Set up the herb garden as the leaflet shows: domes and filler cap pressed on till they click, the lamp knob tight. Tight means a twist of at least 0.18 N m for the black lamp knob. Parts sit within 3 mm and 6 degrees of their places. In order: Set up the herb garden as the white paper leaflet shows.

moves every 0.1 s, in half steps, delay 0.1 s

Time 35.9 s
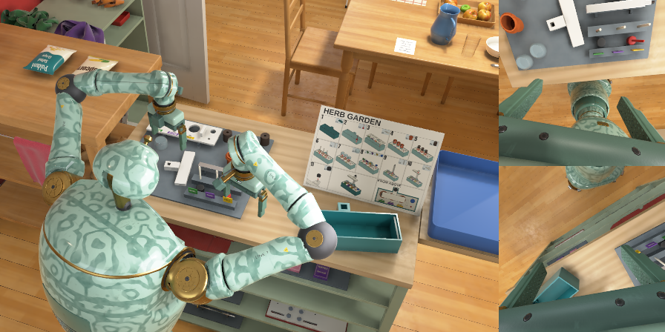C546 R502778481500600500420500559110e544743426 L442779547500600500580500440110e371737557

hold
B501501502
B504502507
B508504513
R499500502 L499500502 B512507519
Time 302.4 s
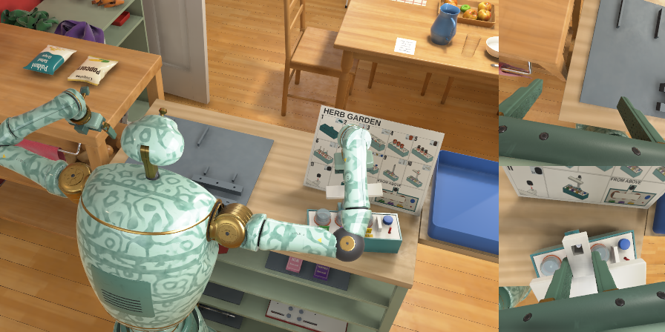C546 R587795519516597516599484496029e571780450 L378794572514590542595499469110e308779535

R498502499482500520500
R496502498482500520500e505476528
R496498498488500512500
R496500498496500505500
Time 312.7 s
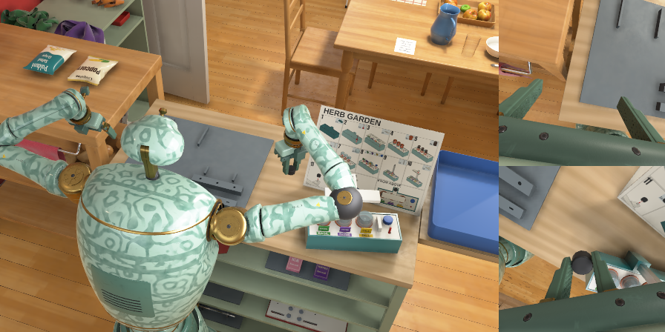C546 R542799535499600501586501551028e570763470 L378794572514590542595499469110e307779535

R597458476498472499500e501504474
R597458476499472497500e498498479
R595460475501472498500e497492483
R597464476501470498500e496490485
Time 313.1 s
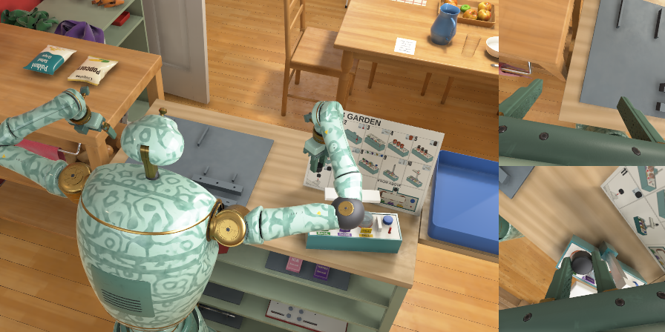C546 R563790530499600500573501568028e570764463 L378794572514590542595499469110e307779535

R597478476499470497500e496490489
R582496480499476497500e500500496
R554512487499484497500
R532518493499490497500
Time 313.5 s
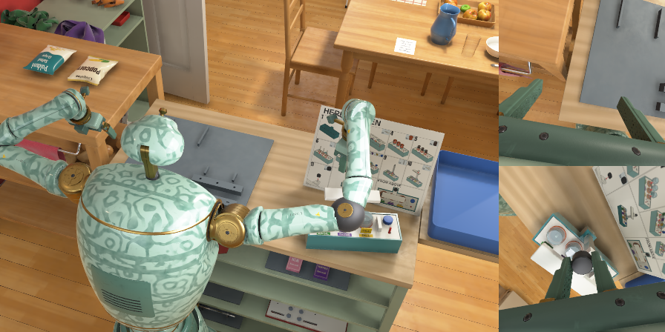C546 R582785525498600500558501582028e569762461 L378794572514590542595499469110e307779535

R518516495
R508508497
R503504499501500498500
R503502499
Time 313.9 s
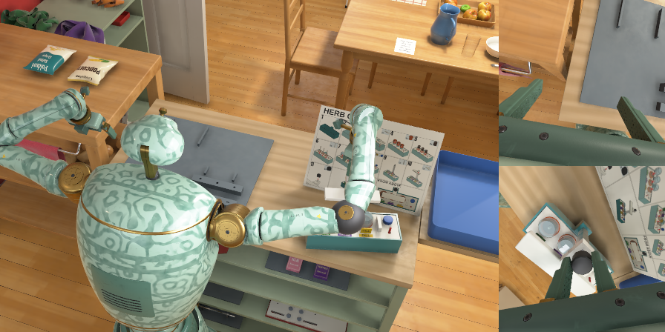C546 R586789523499600500554501584028e570764460 L378794572514590542595499469110e307778535

hold
hold
hold
R496500498
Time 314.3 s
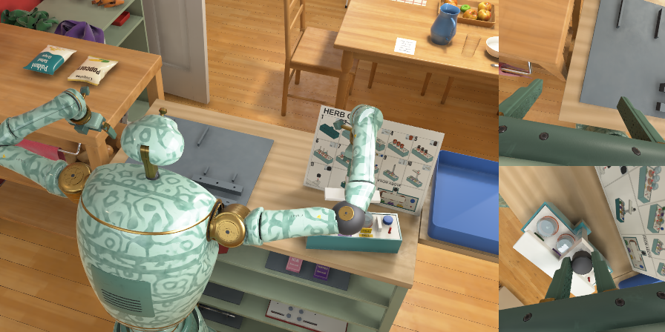C546 R587789523500600500554500584028e570765460 L378794572514590542595499469110e307778535

R496502498499500502500
R498504499
R498506499
R498506499
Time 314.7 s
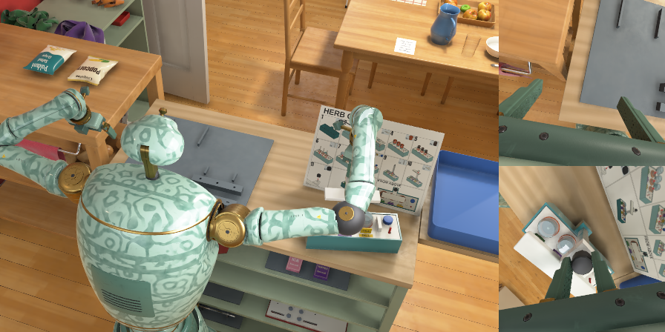C546 R586790523499600500554501584028e570765460 L378794572514590542595499469110e307778535

R501506498
R501506498
R500506500
hold
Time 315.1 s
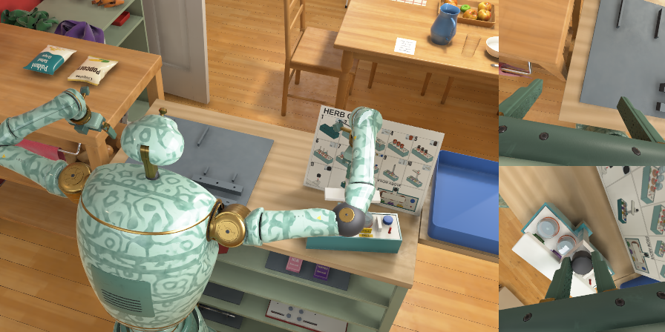C546 R586791523499600500554501584028e570766460 L378794572514590542595499469110e307778535

hold
R499500497
hold
R500500500
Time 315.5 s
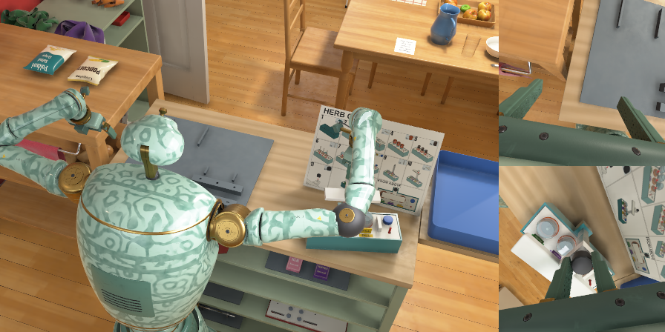C546 R586792523499600500554501584028e570766460 L378794572514590542595499469110e307778535

hold
R499502502
R499504502
R499502502
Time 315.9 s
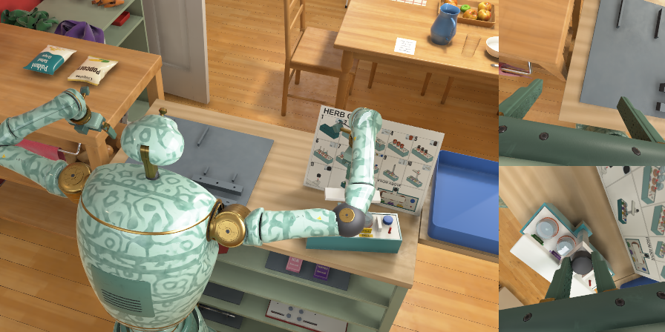C546 R586792524499600500554501584028e570767460 L378794572514590542595499469110e307778535

hold
R500500500
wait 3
R500500500500506500500
R500500500500542500500
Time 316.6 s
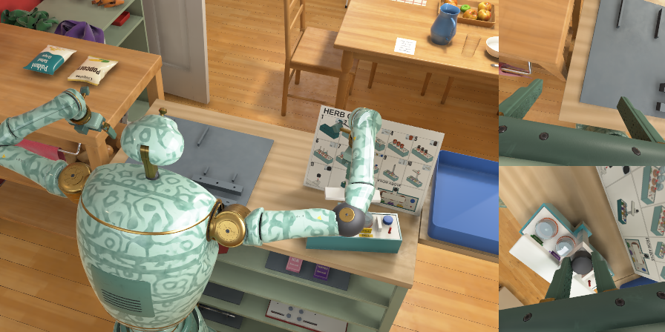C546 R586793524499600500554501584028e570767460 L378794572514590542595499469110e307778535

R500500500499582502500
R500500500499600502500
R500500500499604502500
R500500500499606502500
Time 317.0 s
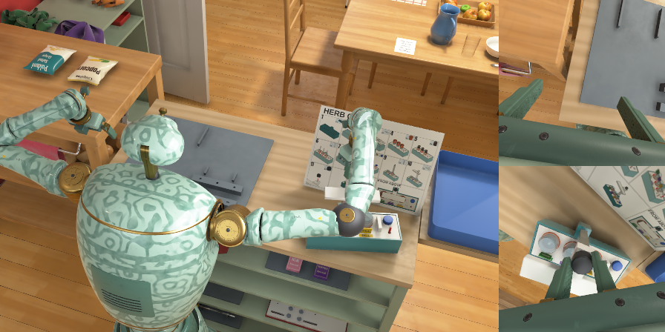C546 R587793524499600500588501547028e571768461 L378794572514590542595499469110e307778535

R501500498499606502500
R499500497499604502500
R499500497497604501500
R498500499497604503500e499498502
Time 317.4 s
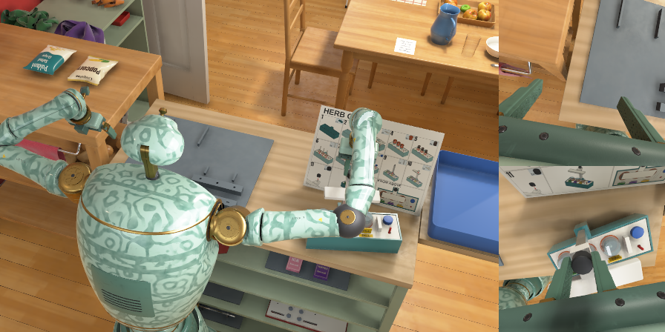C546 R587793524500600500596500471028e571770461 L378794572514590542595499469110e307778535

R500500500498604504500
R501500498499606502500
R499500497499606502500e499498497
R499500497499604502500
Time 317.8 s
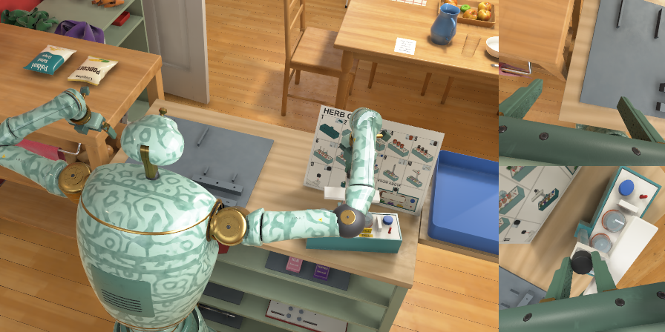C546 R587793524499600500546500411028e571770462 L378794572514590542595499469110e307778535

R499500497497604501500
R498500499497606503500e499498502
R498500499497606503500
R499500497497604503500e499496502
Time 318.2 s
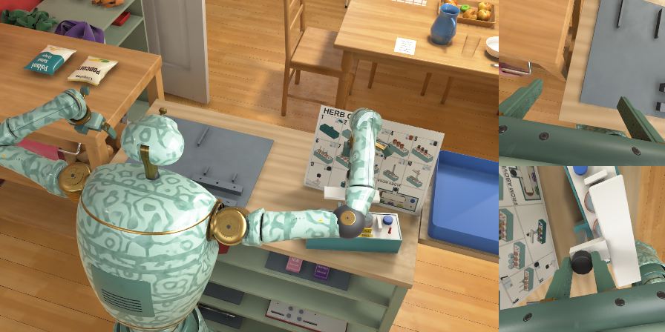C546 R587793524499600500470500405028e571770461 L378794572514590542595499469110e307778535

R499500497497604503500
R497500497497604503500
R496500498497606503500e498496499
R496500498497604503500
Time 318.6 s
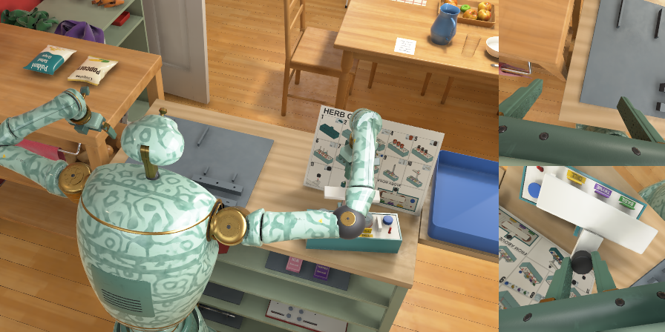C546 R587793524500600501411500454028e571771461 L378794572514590542595499469110e307779535

R496500498496604505500
R498500499497604505500e499498502
R498500499498606504500
R498500499498606504500
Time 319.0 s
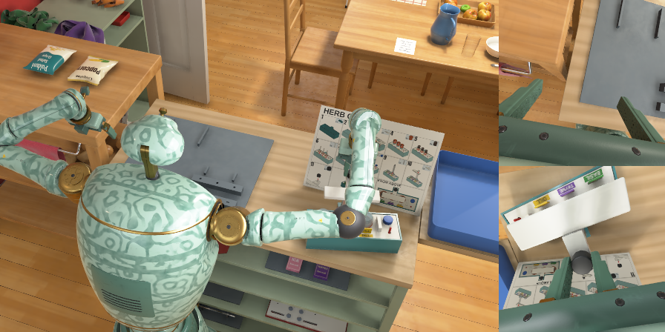C546 R587793524500600500405500530028e571770461 L378794572514590542595499469110e307779535

R497500501498598504500
R497500501499562502500
R498500499
hold
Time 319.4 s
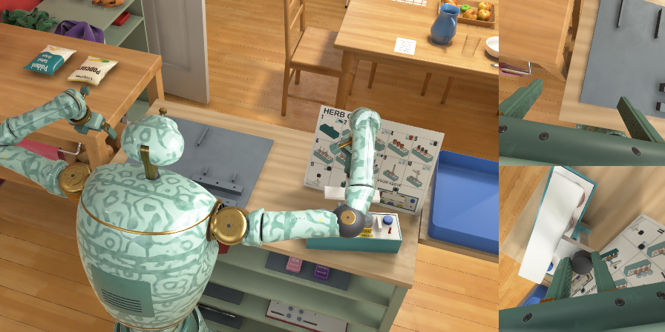C546 R586793524500600499443501582028e571771462 L378794572514590542595499469110e307778535

hold
R500500500502500501511
hold
hold
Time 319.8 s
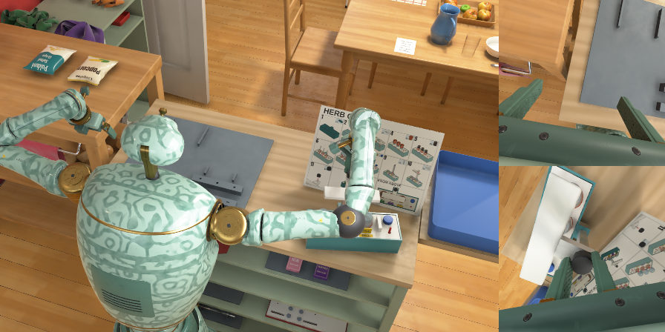C546 R586793524500600499444501583030e571771462 L378794572514590542595499469110e307779535

hold
R499498497500492500500
R499498497502456501500
R500498500503416499500
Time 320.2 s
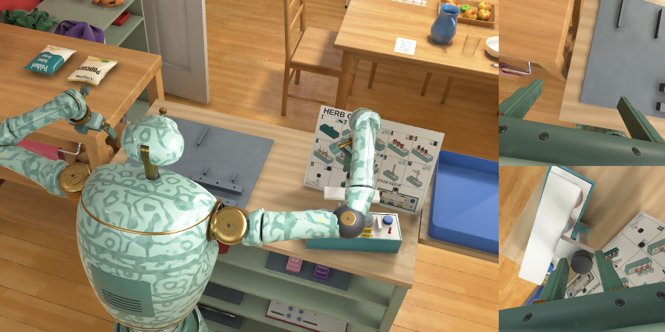C546 R586793524500600500442500582039e571771462 L378794572514590542595499469110e307779535

R500498500503396499500
R498500499501392498500e496486494
R501500498501394498500
R501498498501394498500
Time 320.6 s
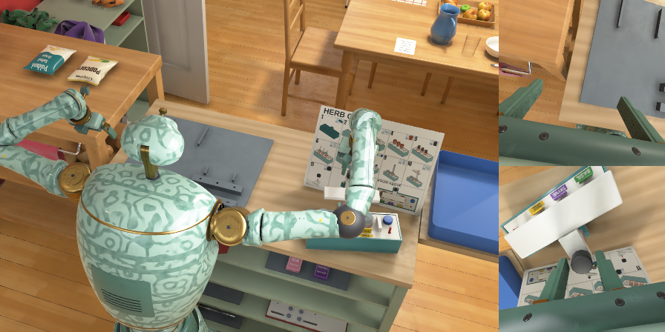C546 R586793524499600500403499524039e571769461 L378794572514590542595499469110e307778535

R501498498501394498500
R498498499503392499500
R498498499503392499500
R501500498501392498500
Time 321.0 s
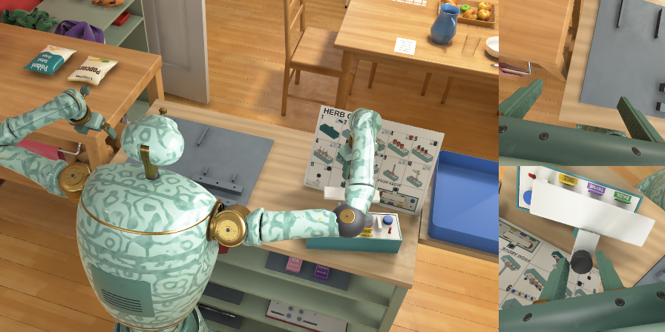C546 R586793524499600500415499447039e571768460 L378794572514590542595499469110e307778535

R501500498501394498500
R500498500503394499500e500500500
R500498500503394499500
R501500498501394498500e501502503
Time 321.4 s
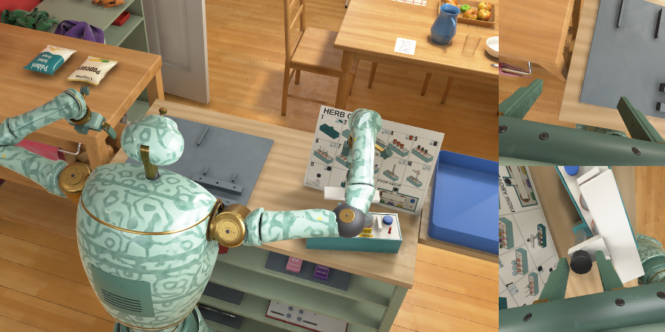C546 R586793524499600500479500402039e570767460 L378794572514590542595499469110e307778535

R499500497501394498500
R499500497501394498500
R500498500503392499500e501502503
R500498500502392501500
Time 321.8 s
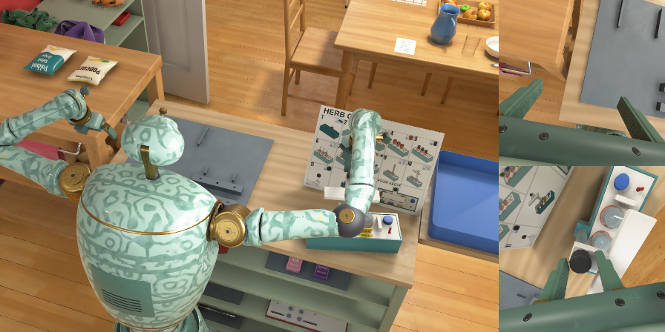C546 R587793524500600500556500417039e570767459 L378794572514590542595499469110e308779535

R501500498500392500500e501502503
R499498497503394499500
R498500499503392499500
R500498500503392499500e500500500
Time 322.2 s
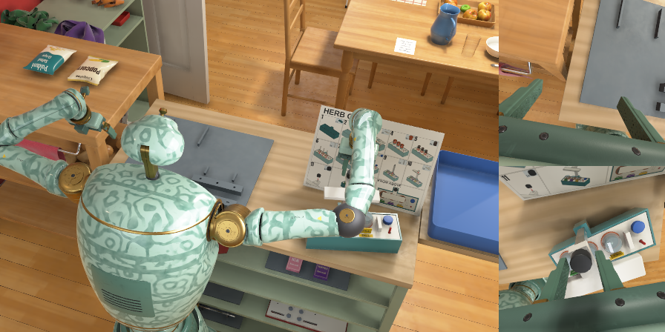C546 R587793524499600500599501483039e571767460 L378794572514590542595499469110e308779535

R500498500501392498500
R501500498503394499500
R499498497503394499500e502504501
R498500499500400500500
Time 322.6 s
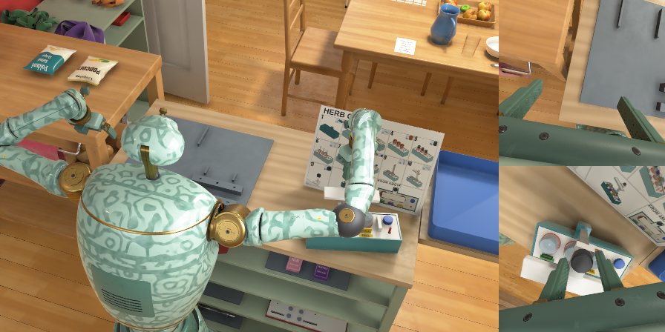C546 R587793524500600500580500559039e570767459 L378794572514590542595499469110e308779535

R500500500500436500500
hold
hold
hold
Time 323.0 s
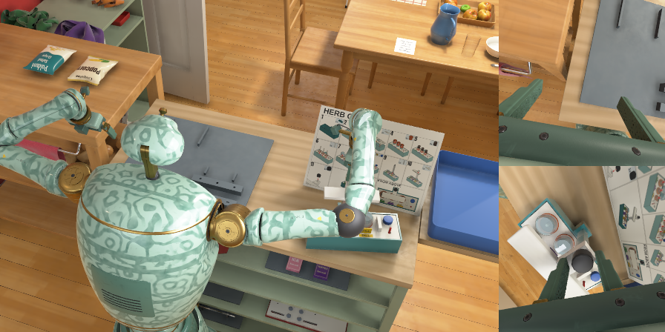C546 R586793524499600500544501590039e570767460 L378794572514590542595499469110e307779535

R500500500500500500461
hold
hold
hold
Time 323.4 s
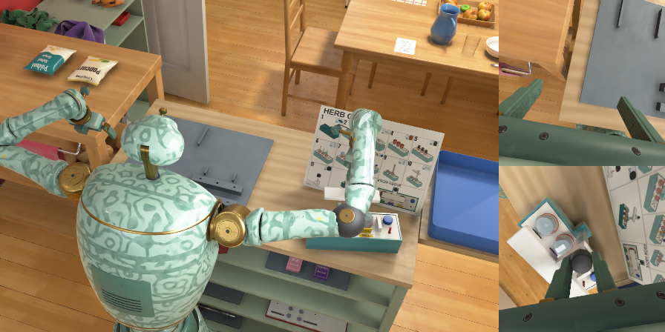C546 R587793524499600500544501590029e570767460 L378794572514590542595499469110e307779535

R499498497500508500500
R499498497500544500500
R498500499498584499500
R498500499497604501500
